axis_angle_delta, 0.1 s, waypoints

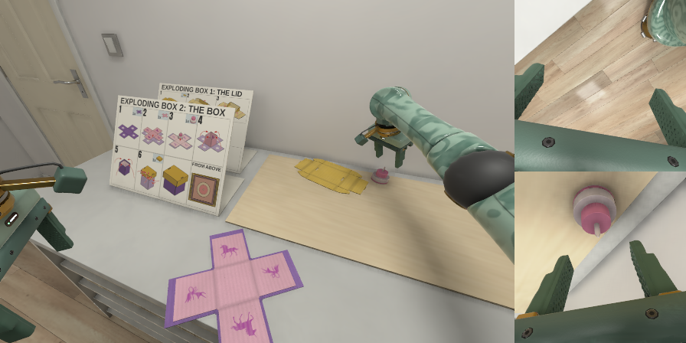R 702 -540 95, 9 -44 -89, 98 21 0, 60. L 423 242 150, 0 0 -100, -98 -18 0, 110. Base. Camera 235 -16 419, 81 -15 -56, -18 -98 0

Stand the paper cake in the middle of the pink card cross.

right position: 0.0 0.1 -5.0; rotation: -0.45 -0.66 -0.60 0.1
left position: 0.0 0.0 0.0; rotation: 0.13 -0.25 0.96 0.3
base: 0.0 0.0 0.0
